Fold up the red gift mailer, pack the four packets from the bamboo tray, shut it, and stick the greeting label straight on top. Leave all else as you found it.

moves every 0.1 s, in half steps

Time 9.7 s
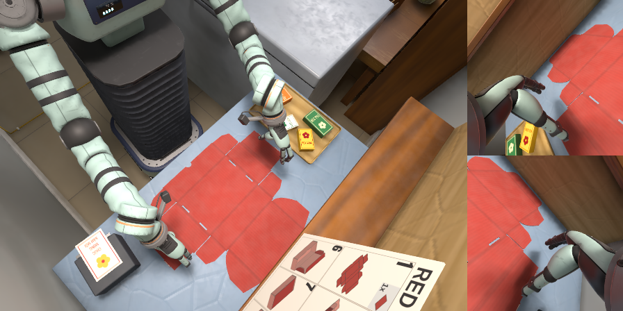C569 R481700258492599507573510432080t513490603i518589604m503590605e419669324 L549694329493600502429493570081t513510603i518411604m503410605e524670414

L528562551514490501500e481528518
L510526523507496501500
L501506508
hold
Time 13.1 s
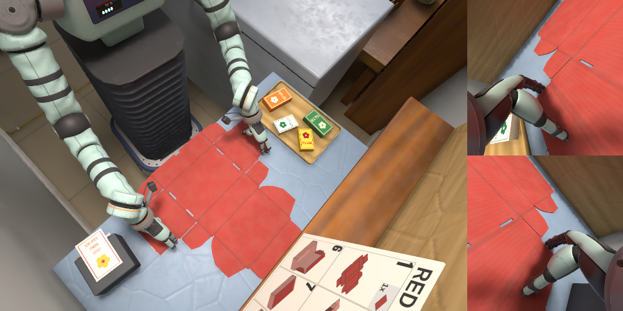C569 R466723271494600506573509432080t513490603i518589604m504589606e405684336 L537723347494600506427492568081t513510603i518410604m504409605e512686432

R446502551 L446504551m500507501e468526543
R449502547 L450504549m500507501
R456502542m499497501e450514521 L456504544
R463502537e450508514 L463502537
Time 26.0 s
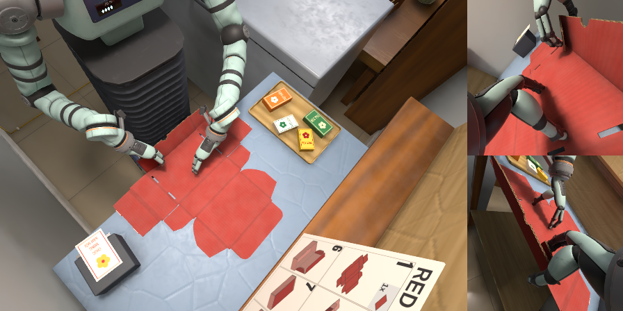C569 R454718326500600500595500470054t513506605i517572605m503572605e371694366 L496723329500600497551503586081t513510602i518411604m503410605e518678421

R502474478t500494500i501506501m500506500 L502502507
R504448467500498500500t500489500i501513501m500512500 L506480515
R507430472t500484499i501517499m500516500e527494455 L514468530504500498500t500501501m501504502
R508424483500498500500i500510498e531494456 L522468552500498497500t500503501m501501500
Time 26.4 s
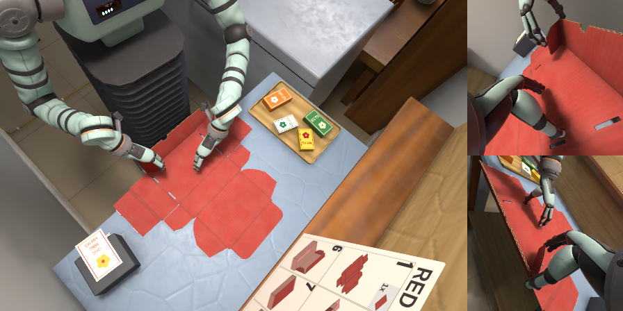C569 R455708320500600500596500471076t513496605i518585605m503583606e375694359 L497720332500600499551500586081t512507603i518411604m503411607e521678424

R512444494500490500500 L530480574498498496500t501504500m500500499
R518474497500480500500 L536492589497498495500m500499498
R525492495500470500500 L541496592495496496500
R529502493500466500500 L541498592495496496500
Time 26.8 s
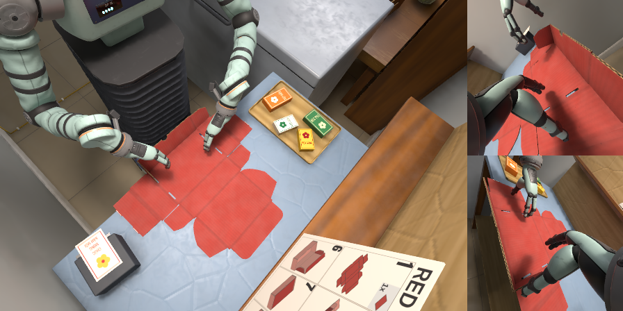C569 R459701318500600500599500485080t513489603i518589604m503589606e379691349 L505717350504600496548502588081t513511603i518411604m504411605e527679443

R530504491500466500500 L541500592497496495500e512496600
R530504491500464500500 L541498592497496495500e506490600
R531502494500464500500 L537498594495496493500e502484602
R531502494500464500500 L527500594495496493500
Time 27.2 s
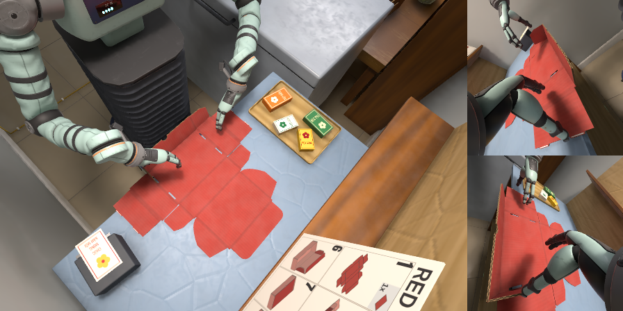C569 R466702316500600500599500513080t513489603i518589604m503589606e384688341 L515717370509599492545503589081t513511603i518411604m504410605e529677466

R529502493498464499500e535488472 L501504588492496491500
R529504493498466499500e540486476 L470508581489496488500
R529504493500466500500e540482473 L445510574487496487500
R529504493500464500500e540480473 L430510561489496486500
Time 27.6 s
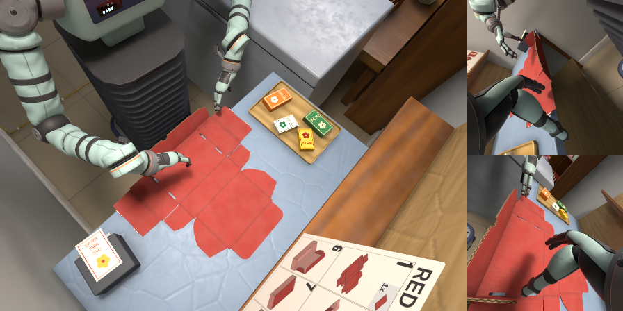C569 R473703315500600500592500540080t513489603i518589604m503589606e393684334 L510719388517597484543507590081t513511603i518411604m504410605e520676487

R523506493500466500500e537482476 L432508530490496490500
R521512494500470500500e534486484 L440506498493498492500
R520532491500480500500e530496501 L447506473
R519552489 L458506463
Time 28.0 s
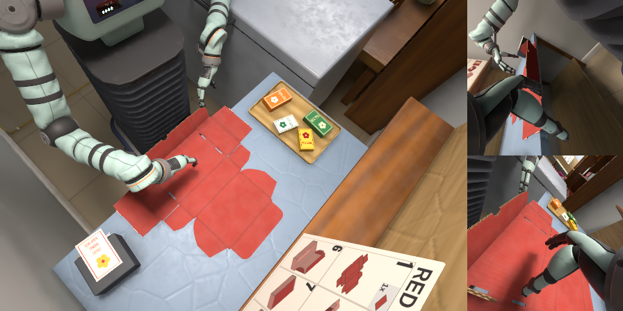C569 R478708313500600500581500559080t513489603i518589604m503589606e400682331 L497721389523595480542509590081t513511603i518411604m504410605e505683490

R515560491 L475502474
R509556495
R504532498498502499500
hold
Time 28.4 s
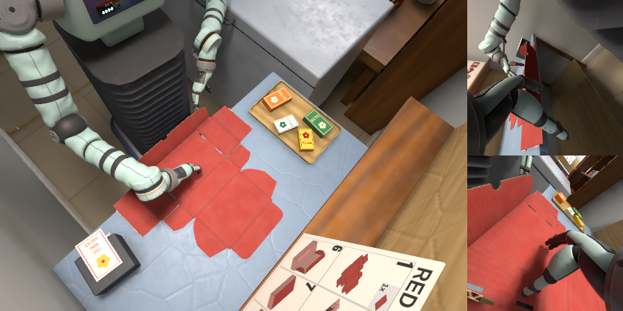C569 R481719311500600500581500559080t513489603i518589604m503589606e404683334 L494721385523595480542509590081t513511603i518411604m504410605e502685487

R497498500
R497498500 L500498500
hold
hold
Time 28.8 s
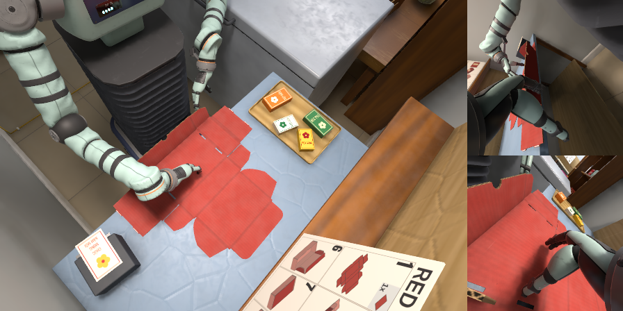C569 R481720311500600500581500559080t513489603i518589604m503589606e403683334 L494721385523595480542509590081t513511603i518411604m504410605e502685486

R497496503
R499494504 L499500502
R499494504
hold
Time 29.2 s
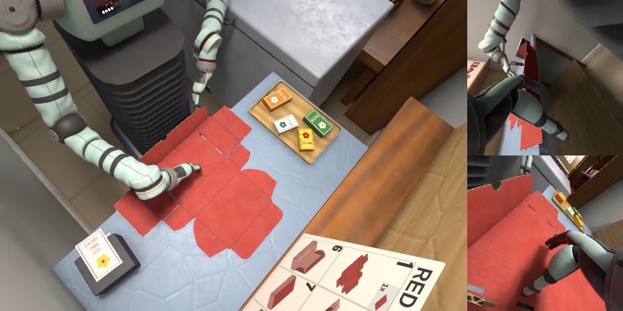C569 R481719312500600500581500559080t513489603i518589604m503589606e403683334 L494722385523595480542509590081t513511603i518411604m504410605e502685487

hold
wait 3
R497514503
R497530503 L503498497
R497532503 L519496487
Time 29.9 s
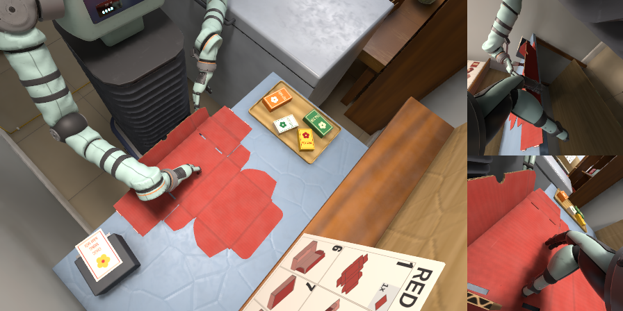C569 R481723312500600500581500559080t513489603i518589604m504589605e403684335 L495722384523595480542509590081t513511603i518411604m504410605e503685486

R499526502 L536496475499500502500
R496524502 L543492463502500504500
L541488453507498508500
Rm500501502 L528482443513498513500e539506426
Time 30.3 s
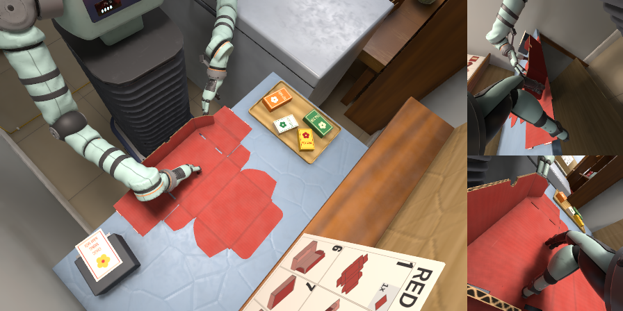C569 R481724312503600501581497558080t512489603i518589604m503589604e403684336 L503720376519597483541508591081t513511603i518411604m504411605e512685477

R497522500 L512476435516500518500
L493476432518500522500m498499500
Rt501502501 L478482436520500524500
Rm500502503 L464490445521500522500
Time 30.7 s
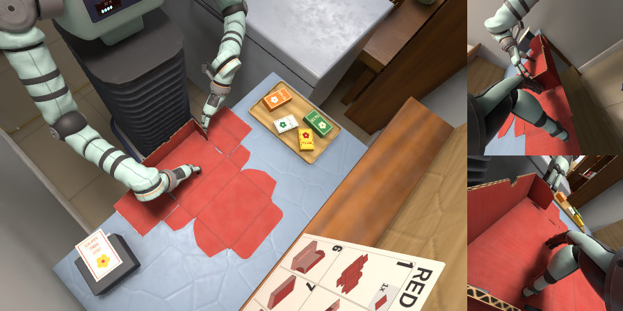C569 R481724312503600501581497558080t512488603i518589604m503589604e403684336 L499716363503600497541501591081t513511603i518412605m503411605e519685457

L453498459518500519500m500499500
L449506474510500513500
L452512487503500505500m501500500
L470508496i501498499
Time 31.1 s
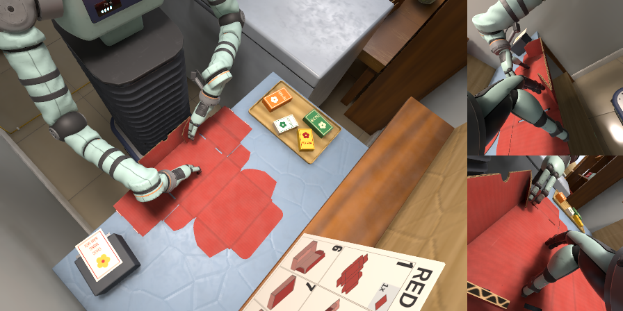C569 R481723312504600501581496558080t513489603i518589604m504589605e403684336 L488718358495600504540498591081t513511603i517412604m503410605e516687447

L493496499
L518470499e512492494
Rm500502502 L535444498e530482491
L535428498e539474483
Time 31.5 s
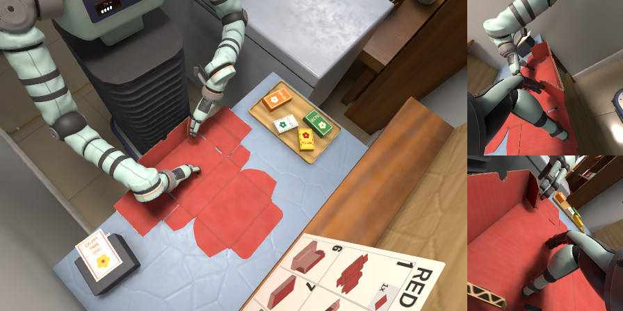C569 R481723312504600501581496558080t513489603i518589604m504589605e403684336 L493710358495600504540498591081t513511603i518410604m503410605e519685446

Rt501502500 L531424500e542470483
L546446507e540472499
L568474514i500501500e535476518
Rm499502502 L579492517502500501500e530478527
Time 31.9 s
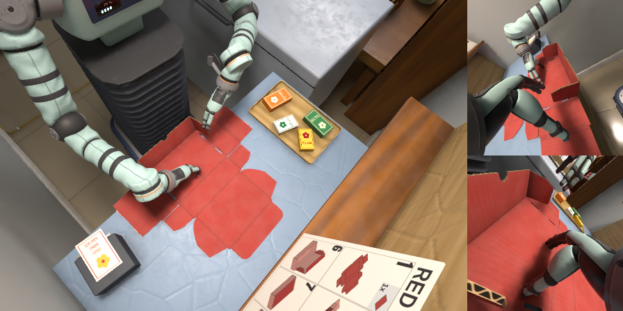C569 R481723312504600501581496558080t513489603i518589604m504590605e403684336 L504700360495600504541498591081t513511603i518411604m504410605e527679446

L571496517e525480526
L544498510
hold
Rt501503500m499502501 L503500500
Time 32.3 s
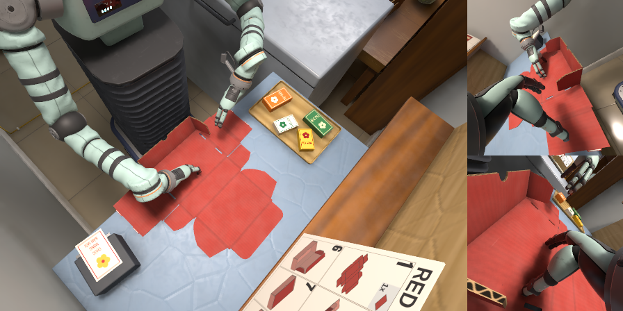C569 R481723312504600501581496559080t513490603i518589604m504590606e403684336 L512700362495600504541498591081t513511603i518411604m503410605e531677449

Rt501503501
Rt501504501
Rt501505501
Rt501506501m499502501
Rt501507502 L503500497
hold
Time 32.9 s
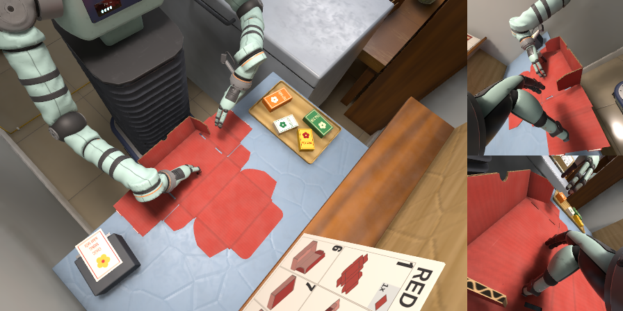C569 R480723312503600501581497559080t513490603i518589604m504590605e403684336 L512700362495600505540498591081t513511603i518411604m503410605e531677449

Rt501506501
Rt501505501m499501501
Rt501504500
hold
hold
Rt501505501m499500501
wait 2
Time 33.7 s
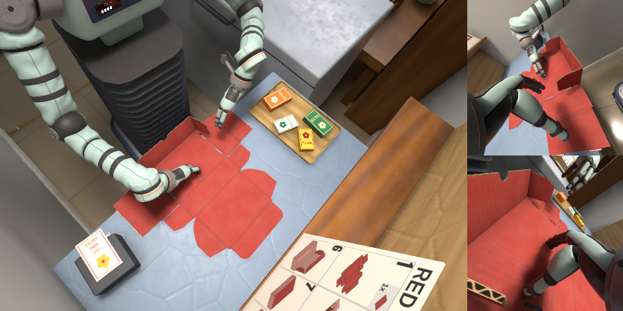C569 R480724312503600501581497559080t513490602i518589604m504591604e403684336 L512700362495600505540498591081t513511603i518411604m503410605e531677449

hold
Rm499500502
Rm499499502
hold
hold
Rm499499503
hold
hold
hold
Rm499499502
hold
hold
Rm499498502
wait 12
Rm499497502 Li499500500m500511500
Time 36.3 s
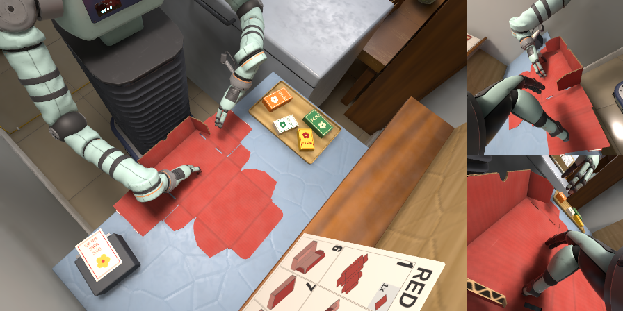C569 R480723312503600501581497559080t513490602i518589604m503590605e403684336 L512700362495600505540498591081t513511603i518411604m504411605e531677449

Li497500500m500533492
Li496500500m501548473
Li496500500m502540461
Lm502521466
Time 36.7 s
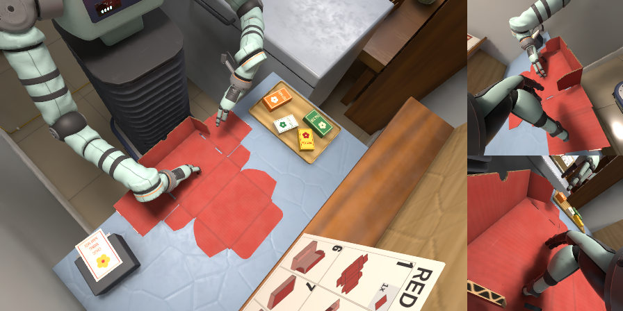C569 R481723312503600501581497559080t513490602i518589604m503590605e403684336 L512700362495600505540498591062t513511603i514411604m505461574e531677449

hold
Lm500501493
hold
L504500498t499498501i499506502
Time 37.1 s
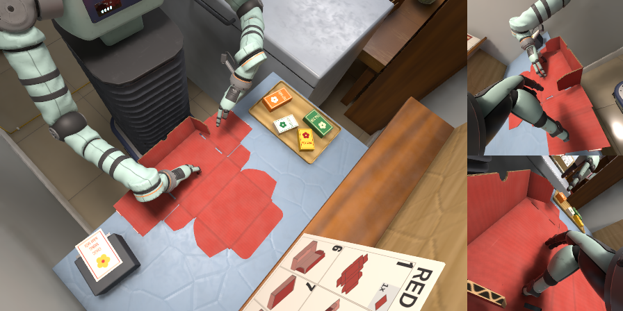C569 R481723312503600501581497559080t513490602i518589604m503590605e403684336 L512700362495600505540498591061t513511603i513411604m505463563e531677449

L517508483496502502500t499492501i499513496
L531516466490502502500t500490499i500516490
L542522454486502501500t500488494i500513487
L548524447484504500500
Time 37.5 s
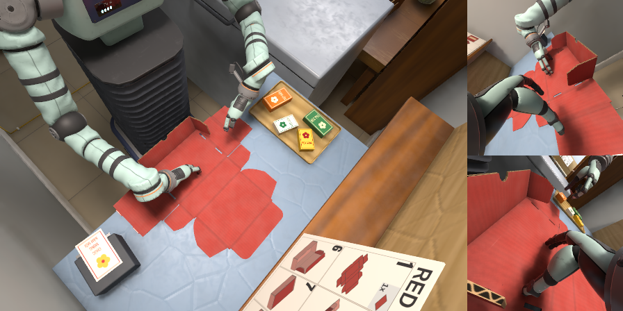C569 R481723312503600501581497559080t513490602i518589604m503590605e403684336 L519705354493600497542506590039t512498602i513430594m505463562e529678446

L551526443483504502500i500503496e485508462
L551528443483504502500t497501492e484506459
L548528447483504502500i500501499e487502459
L545528451483504502500t499501488
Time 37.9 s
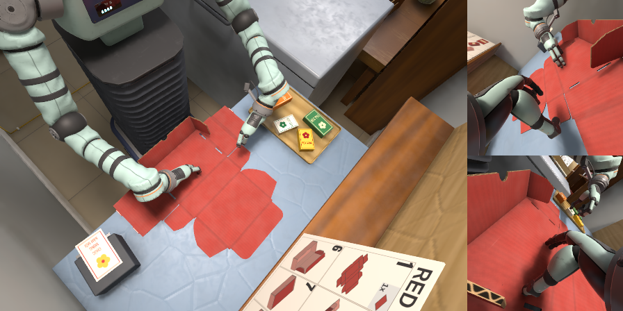C569 R481723312503600501581497559080t513490602i518589604m503590605e403684336 L529711342490598485545518587033t513493597i513432592m505463562e527678437

L532534464487502500500t499499493
L518540478t500497495
L507542488t500499501i500502500
L502540494t500496501i500505499m500500498
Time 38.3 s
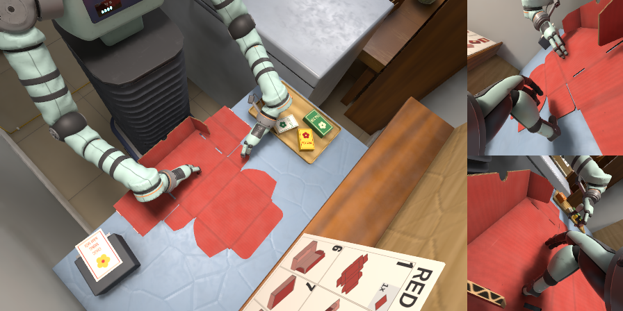C569 R481723312503600501581497559080t513490602i518589604m504590605e403684336 L532720337490598482546521586031t513491593i513433591m505463562e524678431

L501524498t500498499i500499500m501500500
Li500498500m500500501
L500500500t500500498m500500501
hold
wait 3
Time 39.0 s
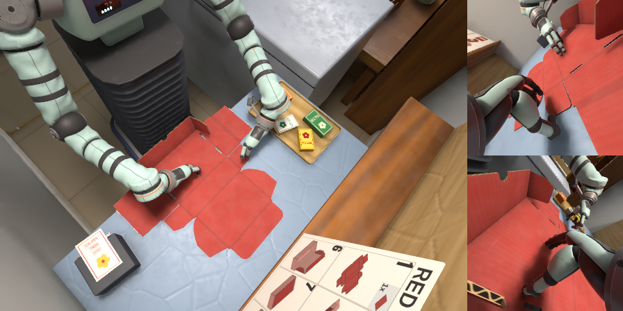C569 R481723312503600501581497559080t513490602i518589604m504590605e403684336 L532722337491598481546521586029t513489591i513432591m505463562e523679430

L498512496
L495524493
L496520492
L496512492
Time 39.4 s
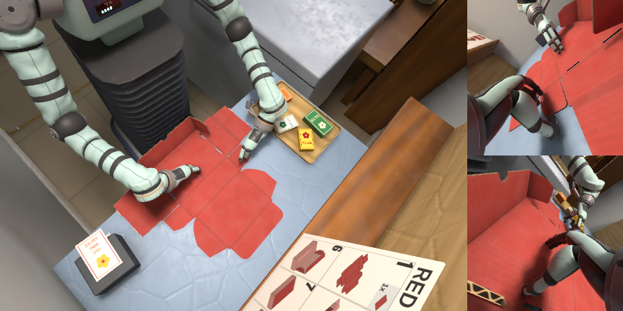C569 R481723312503600501581497559080t513490602i518589604m504590605e403684336 L531725336490598481546521586029t513489591i513432591m505463562e521679429

Rm498497501 L492506491
L490502490
L495492491
Rt501505501 L496478492
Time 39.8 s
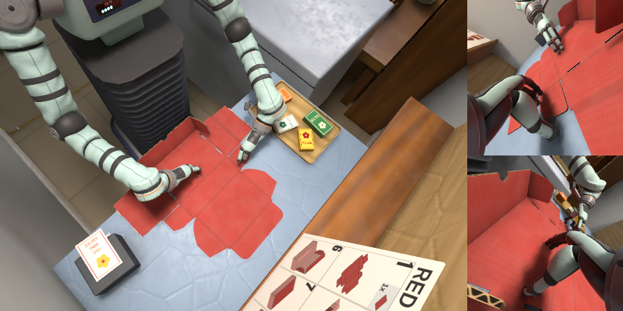C569 R481724312503600501581497559080t513490602i518589604m503589604e403684336 L530725335491598482546520586030t512490591i513432591m505463562e521679428

Rm499498503 L495468493
L493466492t501498499
L492468488
L490470487t502497498
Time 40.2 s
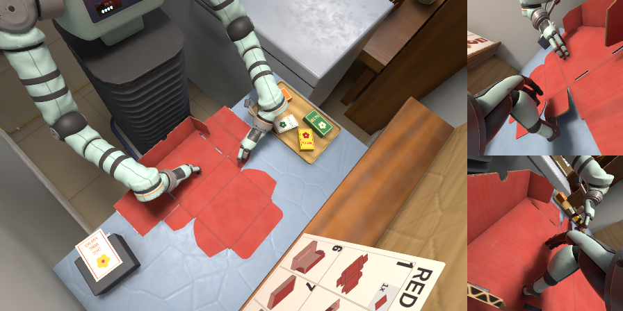C569 R481723312503600501581497559080t513490602i518589604m503589605e403684336 L529718333491598482546521586031t512491591i513432591m505463562e523678428

L487472484
L487476484
Rm499499503 L493484492t502498499
L503494503
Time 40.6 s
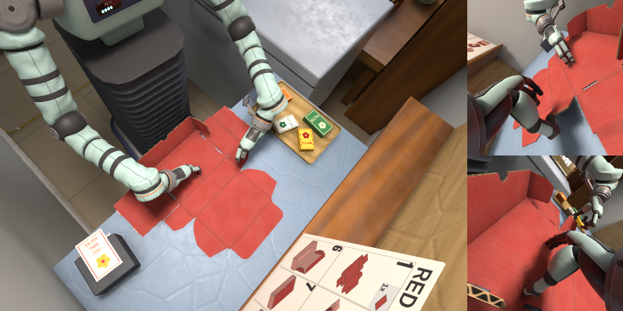C569 R481723312503600501581497559080t513490602i518589604m503589605e403684336 L527713331491598482546521586028t513488590i513432591m505463562e524677427

L517514517
Rm499498502 L529534528t499502500
L525548526
L516548515
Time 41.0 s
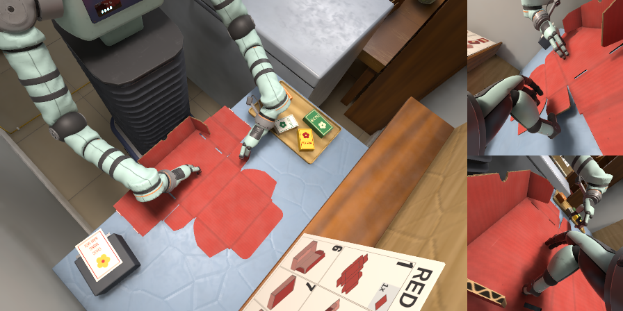C569 R481723312503600501581497559080t513491603i518589604m503590606e403684336 L532720336490598481546521586028t514488590i513432591m505463562e523678430

L507530508
L503510503
hold
hold
hold
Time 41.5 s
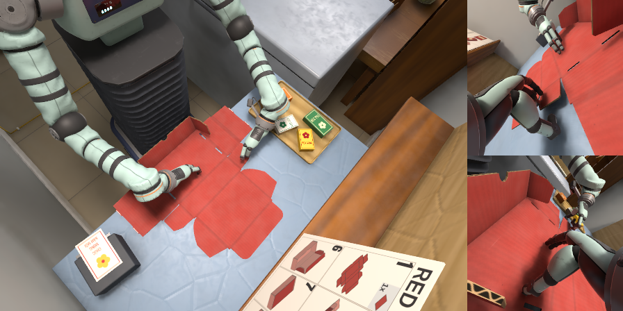C569 R481723312503600501581497559080t513491603i518589604m503590605e403684336 L533724337490598481546521586029t513489590i513432591m505463562e523679430

hold
hold
L490504487
L482508475502500501500
Rm499498501 L479498472
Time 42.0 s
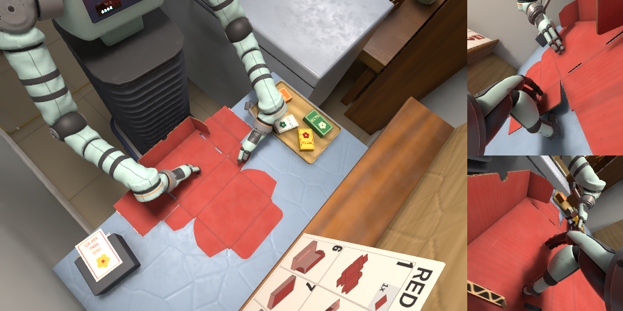C569 R481723312503600501581497559080t513491603i518589604m503590605e403684336 L530725334490598482546521586029t513489590i513432591m505463562e522679428

L477484474
L479470475501500498500
L479458472505500497500
L472460467509500495500
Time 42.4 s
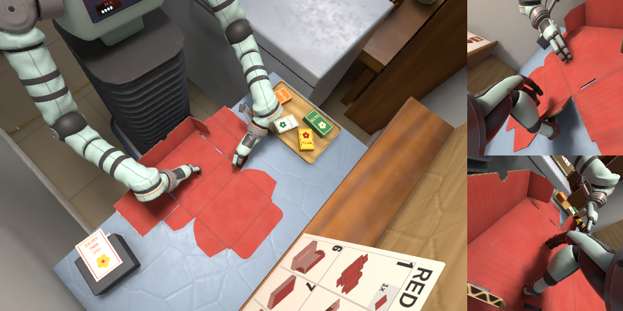C569 R481723312503600501581497559080t513491603i518589604m503590605e403684336 L525718328492599485546517587029t513489591i513432591m505463562e522677424

L466470462512500494500
L464482458513500493500
L464494455513500493500
Rt500504501 L461508456512500494500e486468445
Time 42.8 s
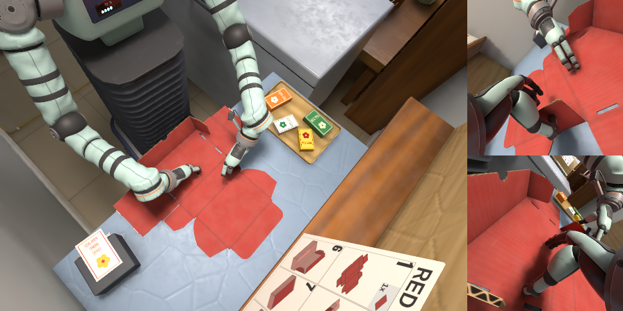C569 R481723312503600501581497559080t513491603i518589604m503590605e403684336 L516715319497600495547506588029t513489591i513432591m505463562e520672413

Rm499498503 L463522460512500494500e480470445
L472530467509500495500
L479532475
L489520486
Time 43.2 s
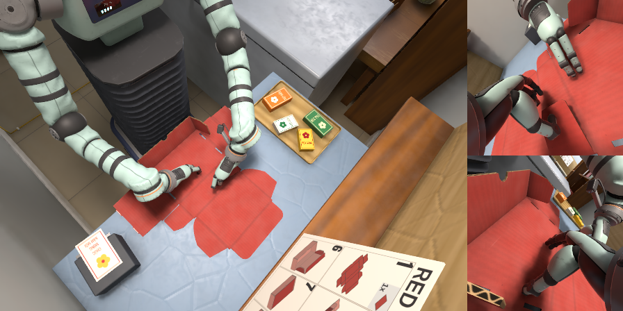C569 R481723312503600501581497559080t513491603i518589604m504590605e403684336 L510722313500600500547500588029t513489591i513432591m505463562e514667403

Rm499499502
hold
Lt499500500
hold
Lt500501500
Lt501502503i500498504m500500503
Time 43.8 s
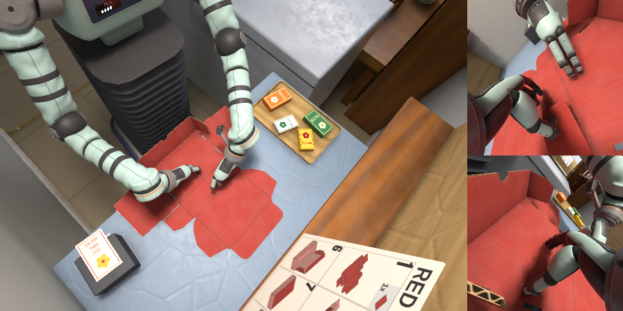C569 R481723312503600501581497559080t513491603i518589604m504590605e403684336 L510722312500600500547500588029t512489591i513432591m505463562e514667402

Lt500506509i501491511m499499517
Lt500513513i502484513m498481536
Lt498517510i503485509m498454538
Lt500515504i504489502m499454525
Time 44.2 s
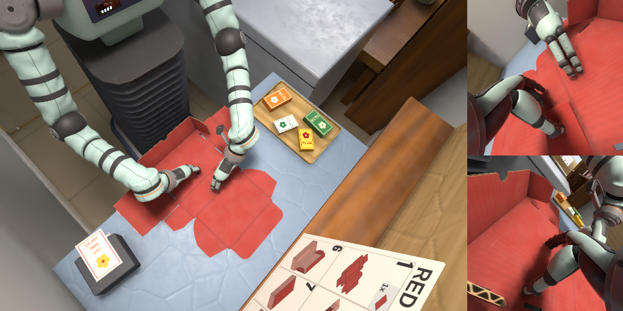C569 R481723312503600501581497559080t513491603i518589604m504590605e403684336 L510722313500600500547500588067t512505604i515414605m503436603e514667402

Lt500509500m500467508
Lt501505499m500483500
Lt501503499
hold
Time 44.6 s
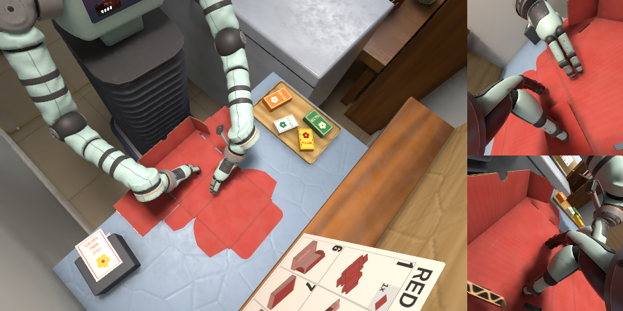C569 R481723312503600501581497559080t513491603i518589604m504590605e403684336 L510722313500600500547500588081t512511603i517411604m503411605e514667402

L511492509
L528476525
L543470540502504501500
Rt499504500 L546476545505508507500t500499500
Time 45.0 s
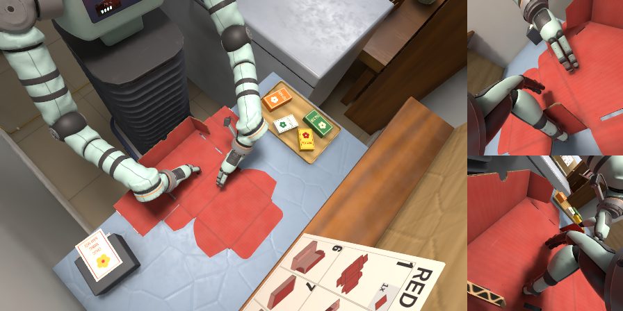C569 R481723312503600501581497559080t513491603i518589604m504590605e403684336 L517717319499600501549499587081t513512603i517411604m503411605e519668408

L546484545507512511500
L544488541507514511500
L533490532507512508500
Rm499498502 L514494514
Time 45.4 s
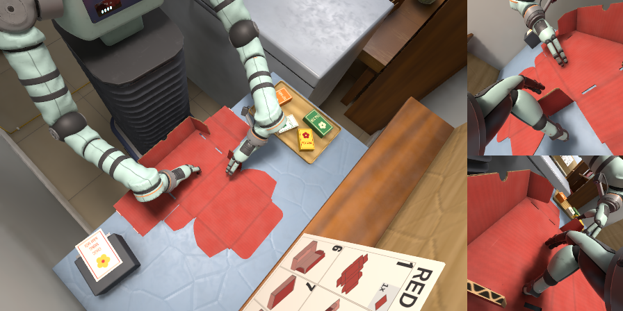C569 R480723312503600501581497559080t513491602i518589604m504590605e403684336 L524715327493600506556499583081t513511603i517411604m503411605e524667412

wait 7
Rm499497502
hold
hold
hold
hold
Lt500485502i501503501m500508500
Lt499475503i501509503m500517501
